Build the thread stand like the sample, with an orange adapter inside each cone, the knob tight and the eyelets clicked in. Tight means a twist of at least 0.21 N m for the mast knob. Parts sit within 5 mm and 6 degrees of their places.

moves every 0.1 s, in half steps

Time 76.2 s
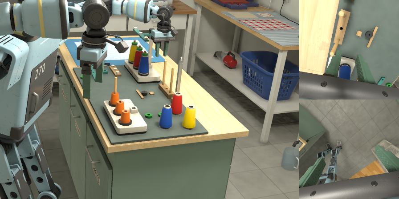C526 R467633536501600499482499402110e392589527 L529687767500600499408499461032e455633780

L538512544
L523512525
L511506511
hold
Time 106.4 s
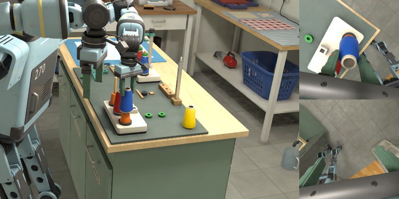C526 R467633536501600499482499402110e392589527 L491694661500600499422500437042e482625737

L499562501
L500552500
L500536500
L500524500500500500518e503506494
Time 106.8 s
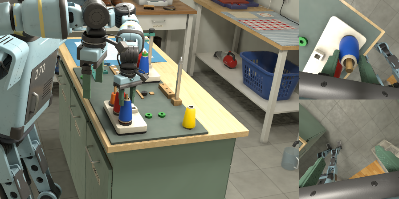C526 R467633536501600499482499402110e392589527 L491704661500600499422500437042e483631736

L500512500
hold
hold
hold
hold
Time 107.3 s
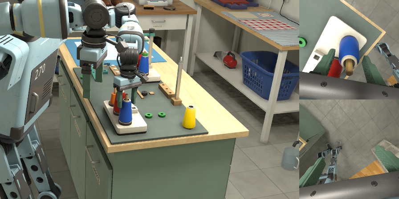C526 R467633536501600499482499402110e392589527 L491705661500600499422500437060e483631735

L500480500
L501456499
L511428503499498499500
L527414507499494499500
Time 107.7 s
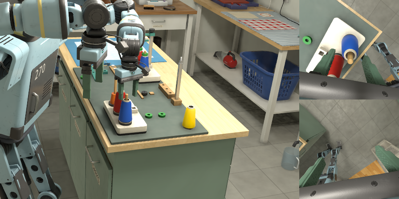C526 R467633536501600499482499402110e392589527 L492694662501600499423500436060e482627737

L555426512497490497500
L582452519496486496504
L598484523494480494500e497498509
L606504526493476493500e499508504
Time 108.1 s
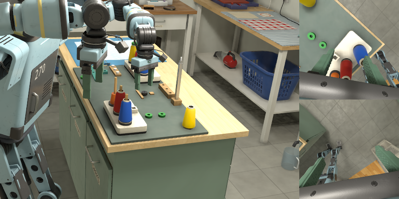C526 R467633536501600499482499402110e392589527 L510686665504600495431500427064e481623739

L605520525493474490500e503518500
L603528523493472487500e506522497
L602538525493470487500e508528491
L605536525493472487500
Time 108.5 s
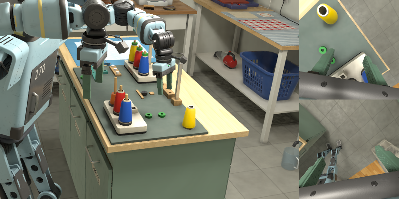C526 R467633536500600499482499402110e392589527 L530691670512599492446500416064e482628738

L603536523493476487500
L598540523496478490500
L593540522497482492500
L584538518499488493500
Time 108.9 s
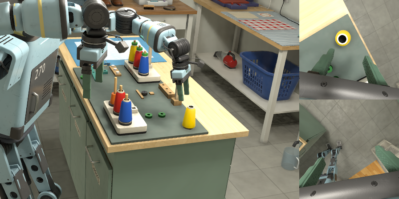C526 R467633536501600499482499402110e392589527 L554700675521597491461499408064e484635731

L558532512500492494500
L533522507499496496500
L514512503
hold
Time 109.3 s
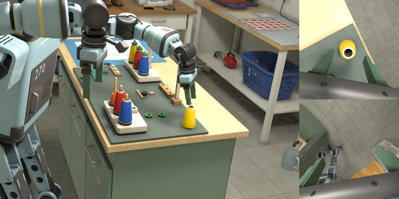C526 R467632536501600499482499402110e392589527 L561704677523597490464499407064e485640725

hold
hold
hold
L500514500
L501530501
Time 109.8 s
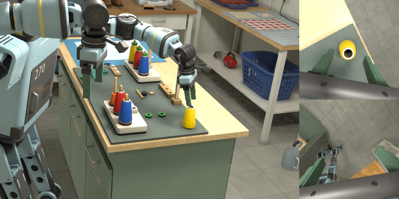C526 R467633536501600499482499402110e392589527 L561705677523597490464500407064e485640725

L501548501
L501552499
L500542497
L500524500500500500475
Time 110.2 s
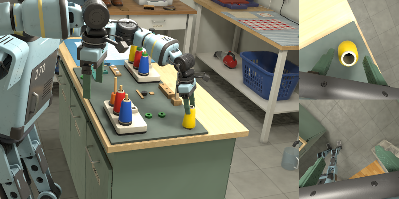C526 R467633536501600499482499402110e392589527 L561715677523597490464499407061e485646723

L501512501
hold
L499502499
hold
hold
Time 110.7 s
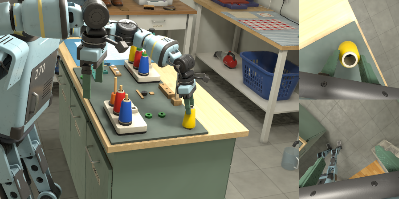C526 R467633536501600499482499402110e392589527 L561716677523597491464500407042e485647723

L496486501
L487468504500502500500
L465446513500510500500
L436440519500518500500
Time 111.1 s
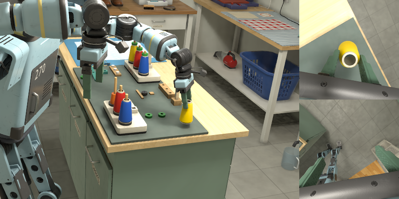C526 R468633535501600499482499402110e392589527 L556708678523597490459500409042e485642730

L418440526500526500500e474448595
L410442529500532500500
L408444527499540501500
L405446527500548503500
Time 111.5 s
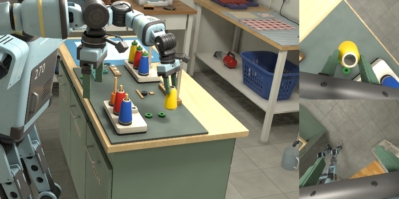C526 R467633536501600499482499402110e392589527 L539697684521597485440500420042e478633750

L405446527500554503500
L404444529500558503500
L403446530499562501500
L404446529500562500500e449486560
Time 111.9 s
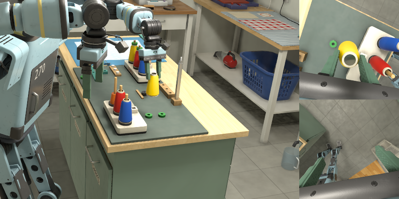C526 R467633536501600499482499402110e392589527 L518686690512597478413500451042e468630766

L401448529501560501500e451486553
L401448529500556503500e451490550
L401452532499548501500e448496547
L401452532500540500500
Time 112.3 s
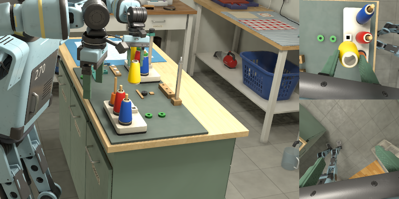C526 R467633536500600499482499402110e392590527 L497675697503597475401500489042e457628778

L405456530500532500500
L411468527500526503500
L435482520500518503500
L459498513501510501500
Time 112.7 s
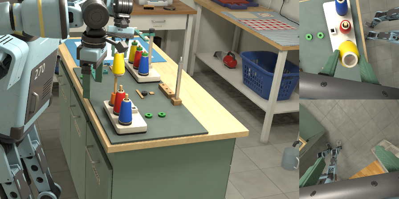C526 R467633536501600499482499402110e392589527 L479668703498597475400501509042e447629785

L482504507
L494502503499502501500
L500500500
L501500499500500500500
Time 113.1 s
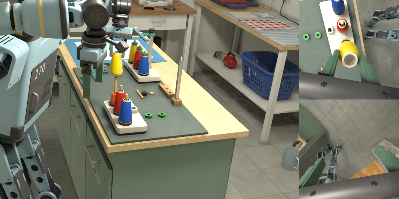C526 R467633536501600499482499402110e392589527 L477669704497597475401500511042e445630786

hold
L500500500
L500514500
L500532500
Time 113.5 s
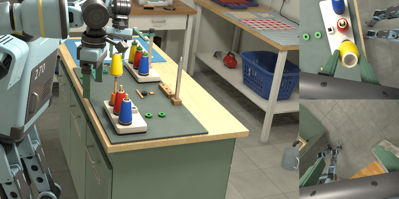C526 R467633536501600499482499402110e392589527 L477671704497597475401500511042e445630786

L500550500501500501500
L500562500
L500572500e499514501
L500578500
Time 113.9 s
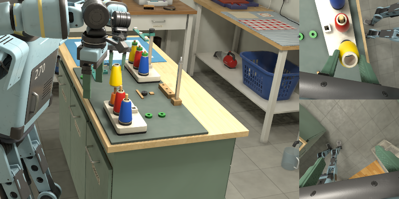C526 R467633536501600499482499402110e392589527 L477685704497597476401499511042e445633787

L499578499
L497576500
L499564501
L500552500
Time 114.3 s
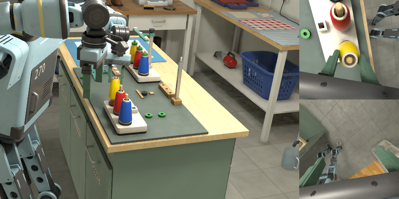C526 R467633536501600499482499402110e392589527 L477699704497597475401499511042e446638787

L500538500
L500524500501500499518
L500512500
hold
